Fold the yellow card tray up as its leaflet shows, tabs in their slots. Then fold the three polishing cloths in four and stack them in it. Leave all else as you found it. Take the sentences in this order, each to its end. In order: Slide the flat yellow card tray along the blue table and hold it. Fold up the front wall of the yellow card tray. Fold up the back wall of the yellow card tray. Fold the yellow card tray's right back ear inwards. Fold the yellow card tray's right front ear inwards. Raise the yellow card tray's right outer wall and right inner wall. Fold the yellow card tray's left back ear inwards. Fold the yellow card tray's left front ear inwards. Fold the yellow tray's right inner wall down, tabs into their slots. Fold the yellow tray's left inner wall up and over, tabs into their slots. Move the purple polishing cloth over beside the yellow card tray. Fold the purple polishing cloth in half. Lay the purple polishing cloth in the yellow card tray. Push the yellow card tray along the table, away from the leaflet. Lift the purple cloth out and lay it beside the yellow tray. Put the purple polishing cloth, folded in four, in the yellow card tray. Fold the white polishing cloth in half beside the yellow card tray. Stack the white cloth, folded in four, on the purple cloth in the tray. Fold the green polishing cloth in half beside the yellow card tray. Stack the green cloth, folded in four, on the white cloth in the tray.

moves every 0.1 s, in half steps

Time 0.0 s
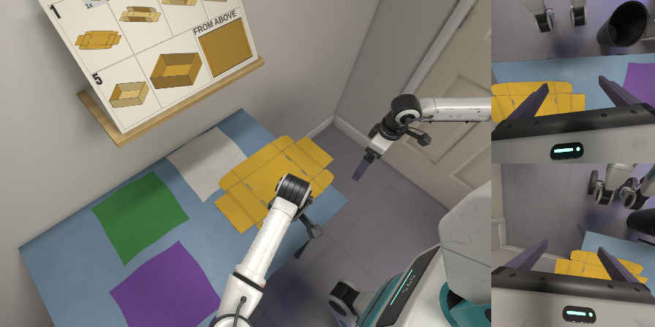C557 R604706382500600500431500427128e677628369 L527707323500600500431500427128e496653256

hold
E510490
E535467
E564440
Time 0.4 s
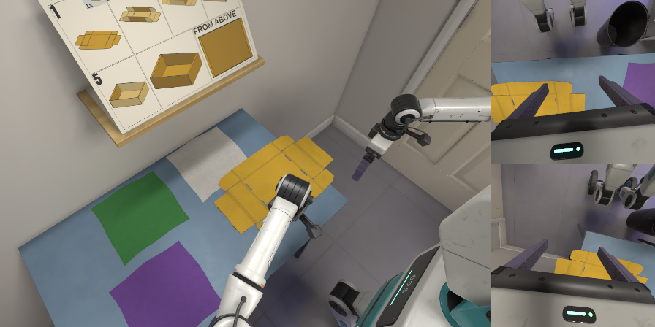C557 R604706382500600500431500427128e677628369 L527708323500600500431500427128e496653256

E582422
E579425
E554448
hold
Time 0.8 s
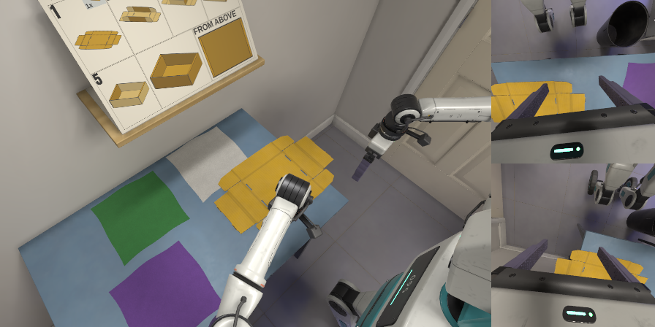C557 R604706382500600500431500427128e677628369 L527707323500600500431500427128e496653256

hold
hold
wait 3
E499502
E488517
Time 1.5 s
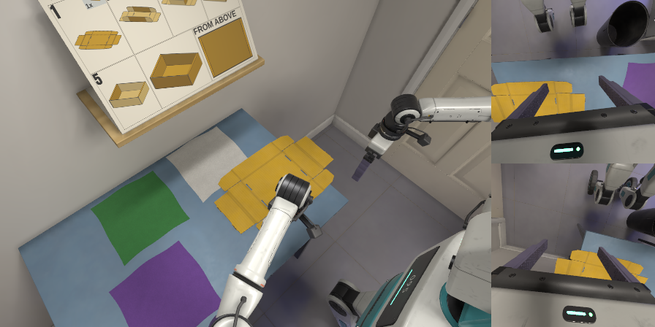C557 R604706382500600500431500427128e677628369 L527707323500600500431500427128e496653256

E466544
E443573
E431589
E436583
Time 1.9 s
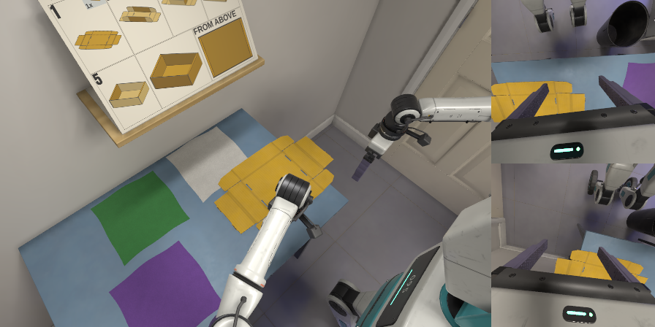C557 R604706382500600500431500428128e677628369 L527707323500600500431500427128e496653256

E457556
hold
hold
hold
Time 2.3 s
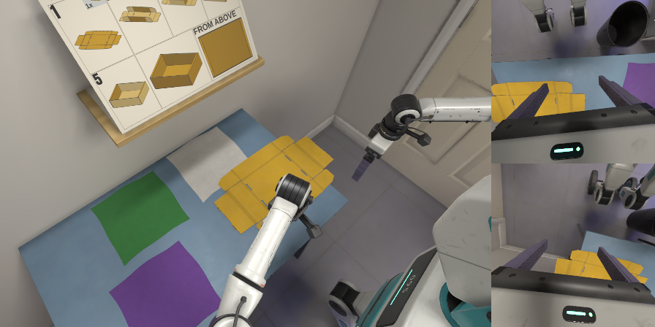C557 R604706382500600500431500428128e677628369 L527707323500600500431500427128e496653256

hold
hold
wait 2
B508500500
B522500500
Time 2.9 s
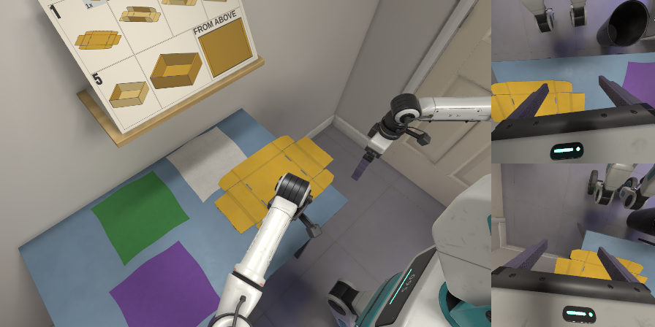C557 R602705383500600501431500427128e676628370 L526707324500600500431500427128e495653257

B537500501
B549500501
B554500501
B552500500
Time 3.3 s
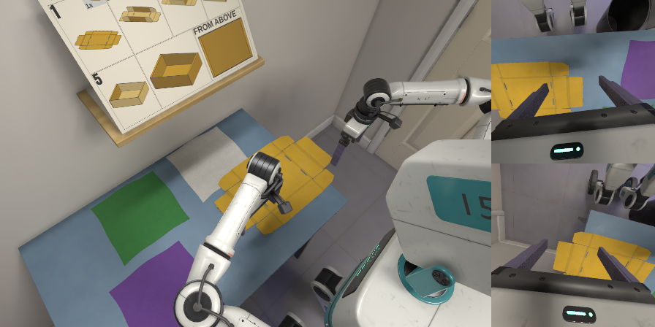C557 R586706398500600500431500427128e662628383 L510708339500600500431500427128e481653270

B544500500
B531500501
B515500501
hold
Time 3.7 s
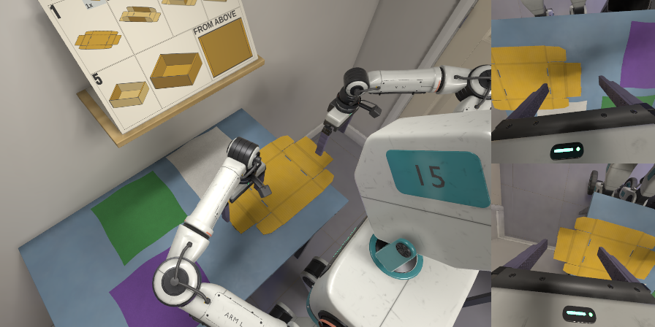C557 R577706407500600500431500427128e651628393 L501708347500600500432500427128e470653280

hold
hold
hold
hold
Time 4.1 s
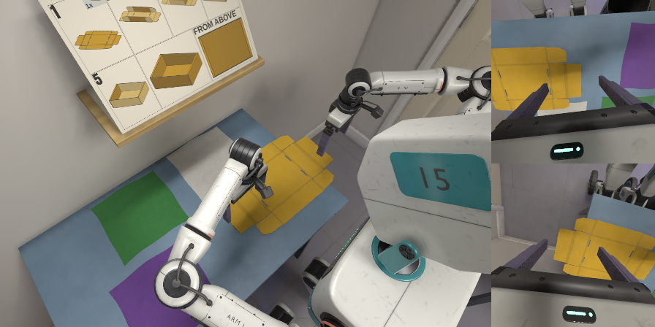C557 R578706406500600500431500427128e651628393 L502707347500600500431500427128e470653279

hold
R500502500 L500502500
R500512500e500510500 L500512500e500512500
R500526500e500526500 L500526500e500526500
R500540500e500538500 L500540500e500538500
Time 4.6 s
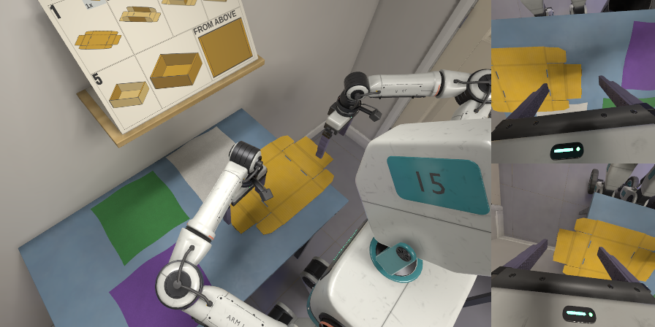C557 R578710406500600500431500427128e651631393 L502712347500600500432500427128e470656279

R500550500e499544502 L500550500e500546500
R500548500e499544502 L500548500e500546500
R499544502e500542500 L500544500e500542500
R500542500e500542500 L500542500e500542500
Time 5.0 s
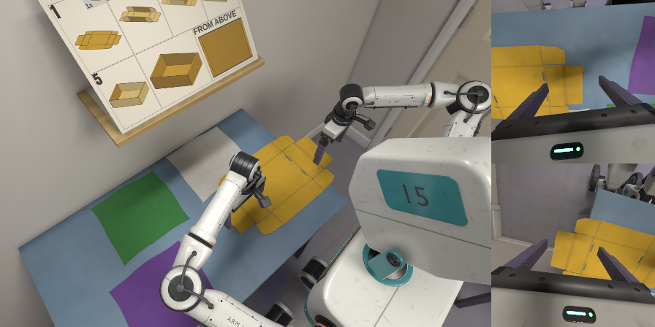C557 R578721406500600500431500427128e651641393 L502722347500600500432500427128e470666279

R500540500e500542500 L500540500e500542500
R500538500e500542500 L500538500e500540500
R500538500e500540500 L500540500e500540500
R500534500e501538498 L500534500e500536500
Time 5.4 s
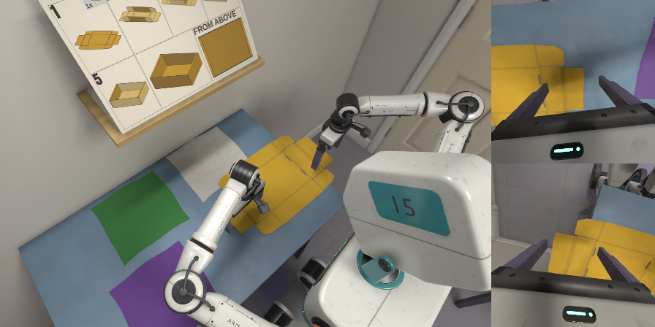C557 R578729406500600500431500427128e651650393 L502731347500600500432500427128e470675279

R500520500e501528498 L500520500e502526501
L500504500
hold
hold
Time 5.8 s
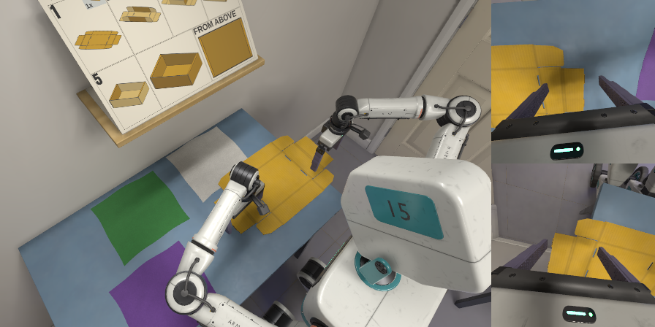C557 R578730406500600500431500427128e651653393 L502732347500600500431500427128e470678280

hold
hold
R506500499497506501500 L504502505499496497497
R509500496493512503493 L508500510500492496492
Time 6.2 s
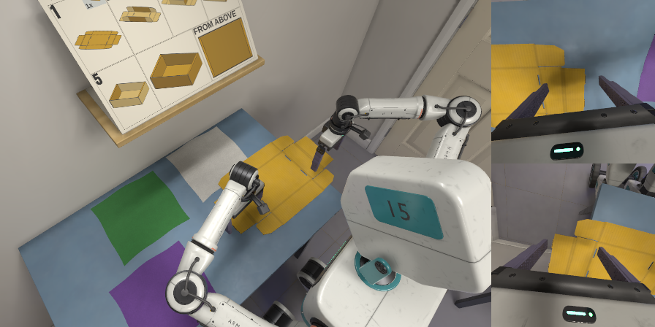C557 R579731406499600499429499429128e652654393 L502733347501600500433501426125e470678280

R511500498491520504500 L510500514500488496500
R512500496488526504488 L513500513499486494493
R514498497487528506500 L512500515500484493500
R517498496486530508495 L513500517501482491494
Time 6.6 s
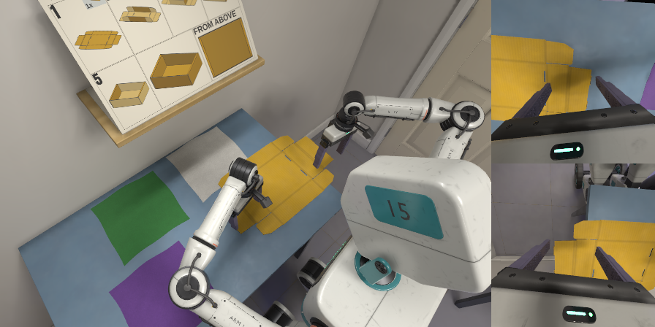C557 R582730405494599490417490445111e657658393 L505732351506600500442504419107e472679282

R518498495486532508500 L514500519499480490500
R517498496485532505495 L517500518499482490493
R517498496485530505500 L517500518501482491500
R517498496487530506494 L514502519501482491494
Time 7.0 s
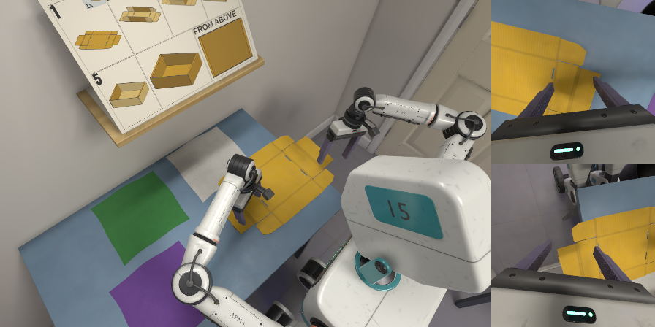C557 R585730404485597482407480468100e665668392 L508732355513599501455507411094e473680284

R517498496487530506500 L514500519501482491500
R517498496484530506495 L514500519501480491494
R515498495484532506500 L514500519501480491500
R514498497485532505495 L516500520498482492493
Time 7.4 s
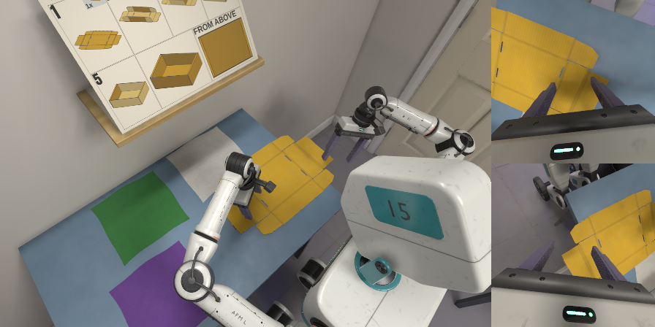C557 R589729403475594475404473494090e671688391 L511732359519598504469510405081e474681286

R515500498485530505500 L513500520498482492500
R518500497485530505495e495586490 L513500520501482491494
R519502496480528502500e505548484 L516500520501482491500
R522500495478526498496e509520487 L514498519501482491493
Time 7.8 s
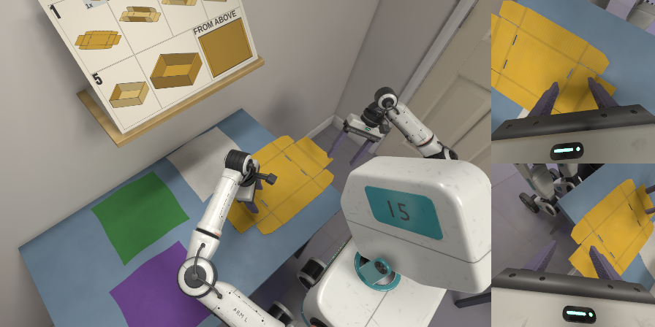C557 R592729403466589469406471520081e670708390 L515732363525597506483511402068e475682288

R522500495477526499500e512514484 L513498520501480491500
R520502494475526498495e514514483 L514500519501480491494
R520502494475524498500e514512483 L514500519501482491500
R519500496477524499496e514512483 L515500521501482491493
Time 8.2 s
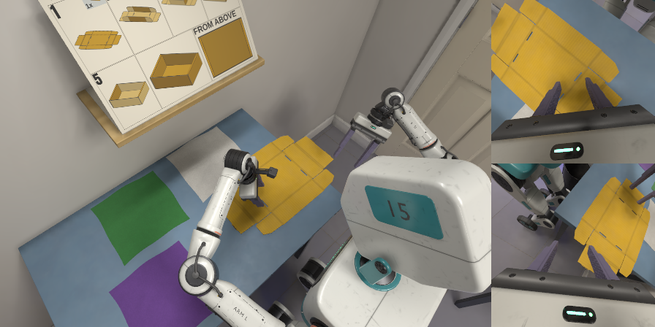C557 R597729401459583461412477542072e673711386 L518732367531595511499512401055e476683289

R519500496477524499500e515512481 L515500521499482490500
R519500496475524498495e515508481 L514498519499482490494
R519502496475526498500e517508477 L513500517501482491500
R518502495477526499495e519508474 L513500520501480491493
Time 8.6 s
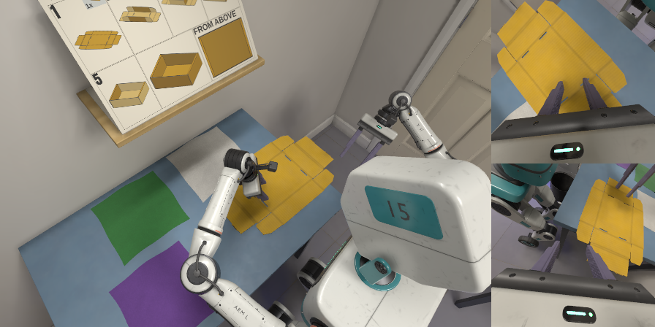C557 R601729400451575455423487562062e676714381 L521732372535592515513511402042e476685291

R517500496477526499500e519506474 L513500520501480491500
R517500496475524498495e517504477 L514502519501482491497
R517502496473522497500e518496479 L513504517498482492500
R517504496473520497495e517494480 L513506517498482492500
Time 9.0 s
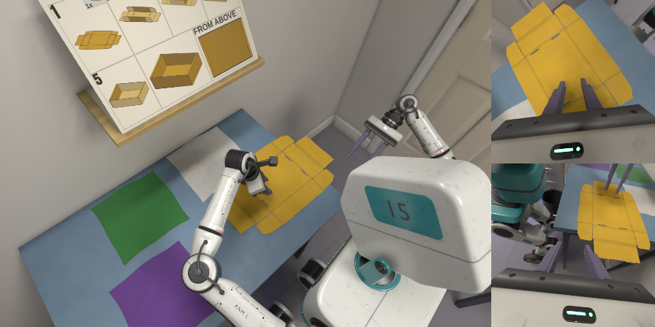C557 R605729400444566451435502576052e680715375 L524732376539590520528509405039e477686291

R517504496473518494500e512496484 L511508516501482491500
R515504495471518493495e508502488 L511510516501482491496
R513506494470518495500e506502490 L509510515501480491500
R512508496470516495494 L512512515501480491500
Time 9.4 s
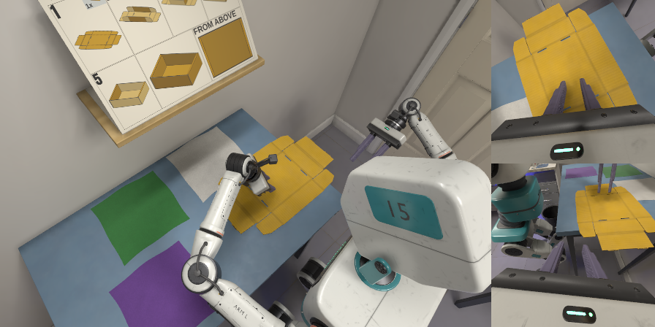C557 R608731399439557445447522582041e682715372 L526735379541587526543507410035e477689291

R512506496471516493500 L509512515501482491500
R512506496469516492495 L508512514499482490497
R512506496468516494500 L509510513499482490500
R509504496470516495496 L509510513500482493500
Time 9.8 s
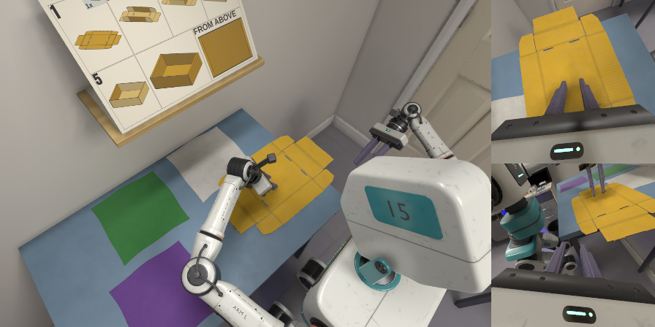C557 R611732398434546441459544580032e683716370 L528737382544584532555503417032e476692290

R509504496473516494500 L508510514500482493500
R508504498477514495500 L507508512500484493500
R508504498482510495500 L506508509502488494500
R507504497486508496500 L505506508500492496497
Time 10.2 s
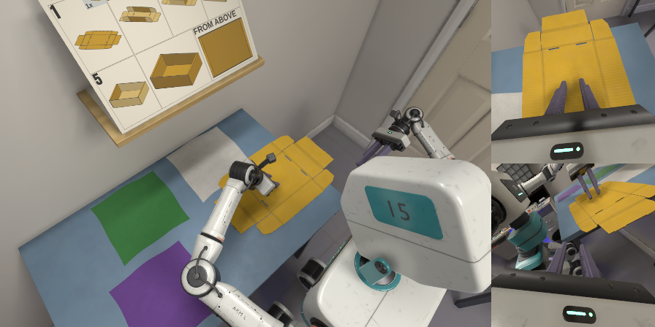C557 R613733397430539440468558575032e685717368 L530739385544582537564500423032e476694290

L503504507499496497497
R502502501497500501497 L503502502500498500497
R502500501499500502497 L500500500502500501497
R500500500
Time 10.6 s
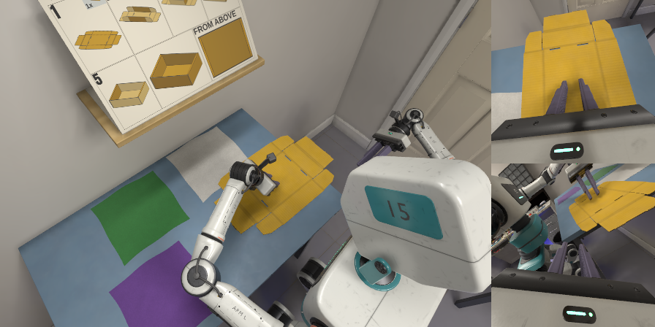C557 R613733397429537440469560574029e685717367 L530739385543582538565501424029e476694290

hold
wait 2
L500502500
L500504500
L500506500
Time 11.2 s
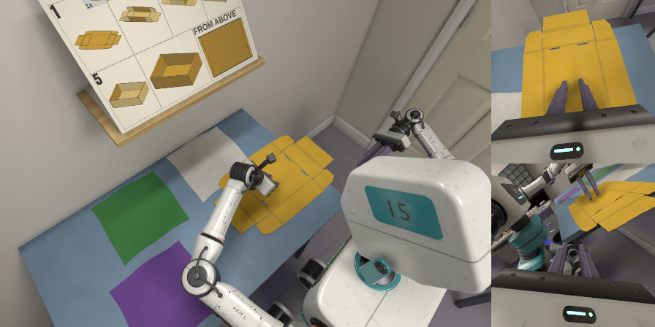C557 R613733397429537440469560574029e685717367 L530740385544582537565500424029e476694290

L500506500498500499500
L501506498
L501506498
L500506500
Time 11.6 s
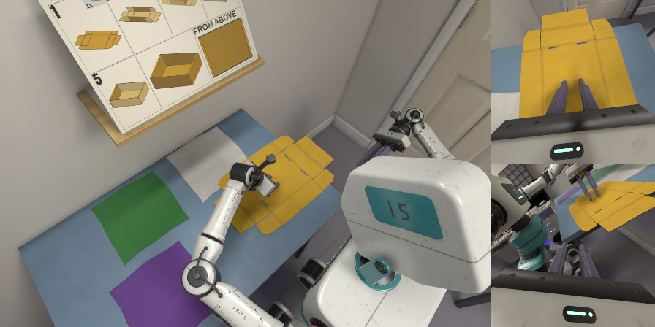C557 R613733397429537440469560574029e685717367 L530741385544582537565500424029e476695290

L500506500
L500510500
L500512500
L500500500
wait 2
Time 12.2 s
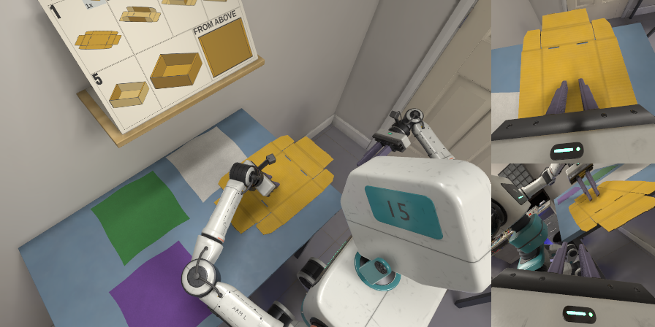C557 R613733397429537440469560574029e685717367 L530741385544582537565500424029e476695290

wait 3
L500502500
L500506500
hold
L500508500
L501510498
L505510496
L509512489
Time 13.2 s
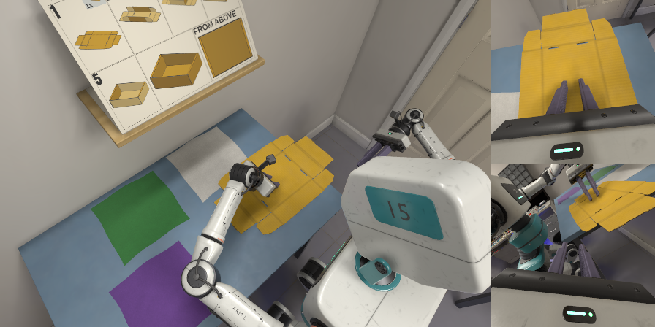C557 R613733397429537440469560574029e685717367 L530741385544582538565500424029e476695289

L516512482
L518512479
L521512478
L522512476
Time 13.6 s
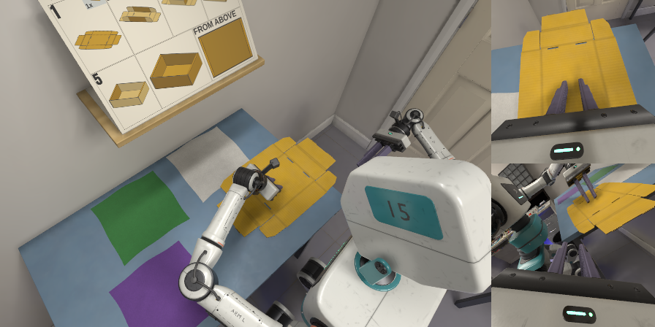C557 R613733397429537440469560574029e685717367 L533741382544581538565500424028e474695287

L523512475
L523512475
L523512475
L523512475
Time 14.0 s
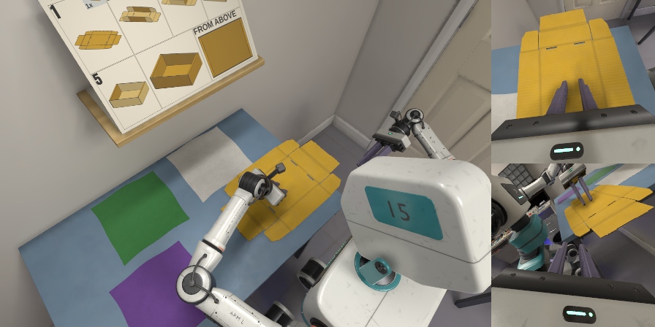C557 R613733397429537440469560574029e685717367 L537741377544582538565500424028e473695286

L523514475
L523514475
L521514475
L518514479497500501503
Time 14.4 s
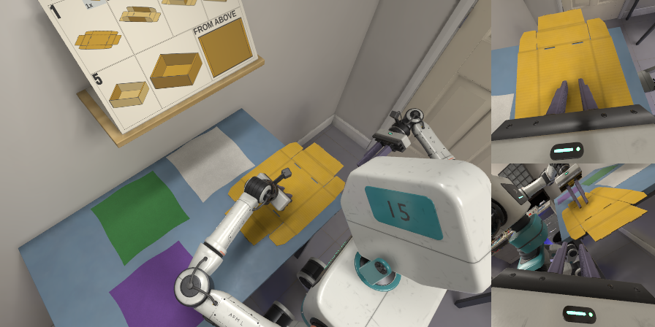C557 R613733397429537440469560574029e685717367 L541741373544582538565500424028e472694284

L514514483497500501503
L511514486
hold
L506512494
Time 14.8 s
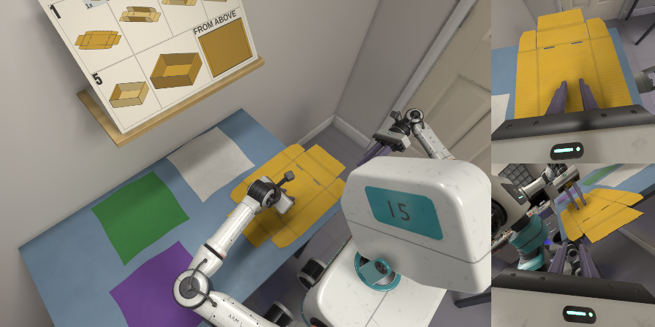C557 R613733397429537440469560574029e685717367 L543741371544582538565500424030e471694283

hold
hold
hold
R497504498494500498500
R493506496488502497500
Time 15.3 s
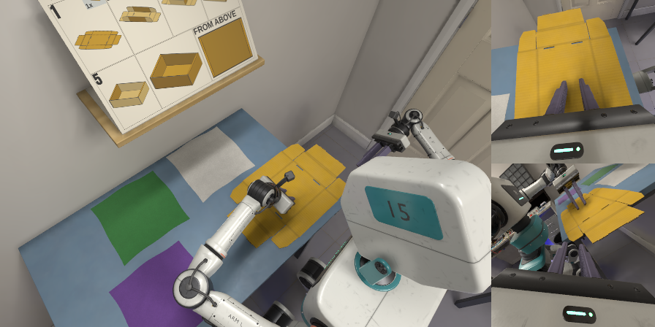C557 R612733397429536439470562572029e685717367 L543741371544582538565500424031e472694283

R493508493483504494500 L505512496
R491510492478504490500
R489510491473504490500
R489512491470504491500
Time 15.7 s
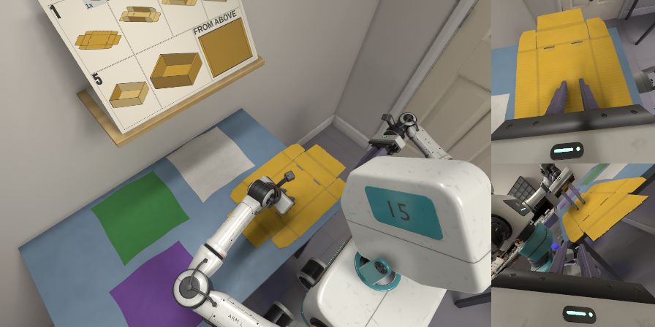C557 R610735395429529435476576560029e685716368 L543741371544582538565500424031e472694283

R489512491470506491500
R488510492472506492500
R487512491472504492500
R487512491470504491500
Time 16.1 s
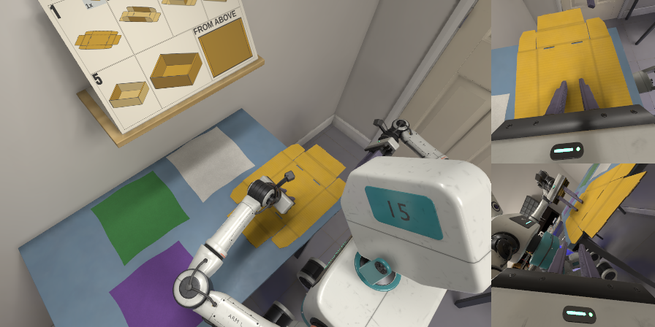C557 R607738393429519432484589542029e684715369 L543741371544582538565500424031e472694283

R487512491471506489500
R487512491471506489500e500490507
R488512490470504491500
R488512492470504491500
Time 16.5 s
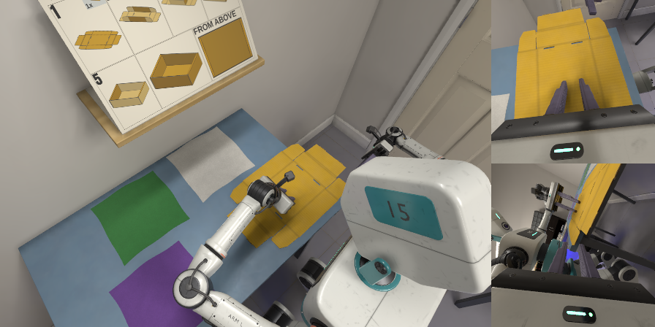C557 R605741390428509432492597521029e684713371 L543741371544582538565500424031e472694283

R485510493471506489500
R485510490473504490500
R483508486477504492500
R477506483483504494497
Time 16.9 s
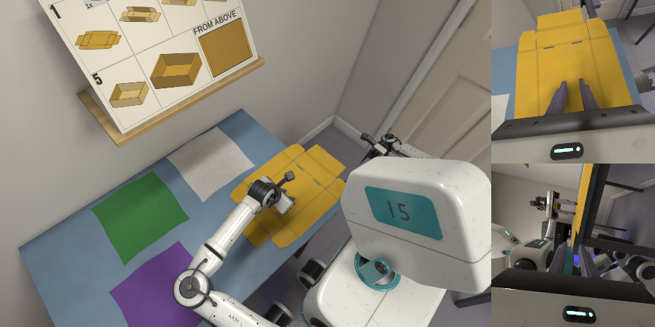C557 R601742388426501433499600502029e683713372 L543741371544582538565500424031e472694284

R476506478
R473502476498500499496
R472502477500500500500
R475502479
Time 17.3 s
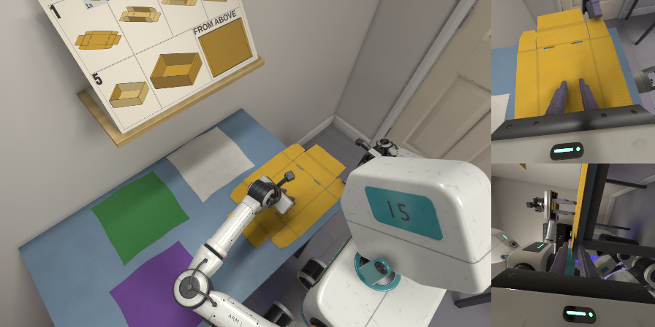C557 R595743383426500433500600500025e684714370 L543741371544582538565500424031e472694284

R479500482
R484500485e502498497
R491500492e502494501
hold
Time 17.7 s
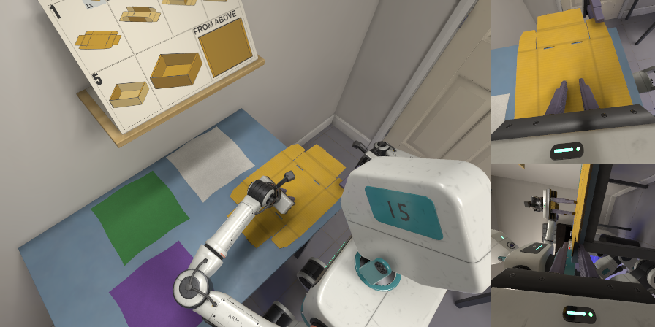C557 R592743380426500433500600500025e684714370 L543741371544582538565500424031e472694284

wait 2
R500502500500500500482
hold
R499500502497500498500
R501498503494500494500
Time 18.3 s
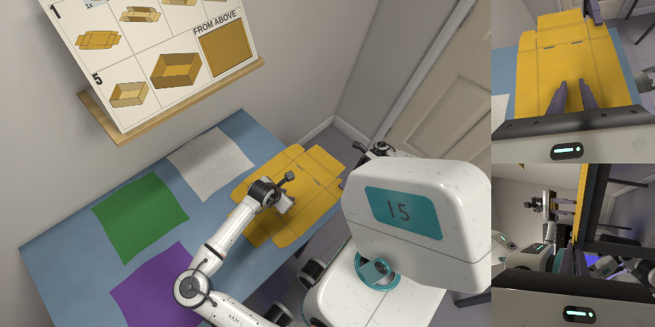C557 R592743380426500433501600498004e684714370 L543741371544582538565500424031e472694284

R499496502489500491500
R500494500484500488500
R499492502480500483500e502504494
R499490502479500482500e502506494
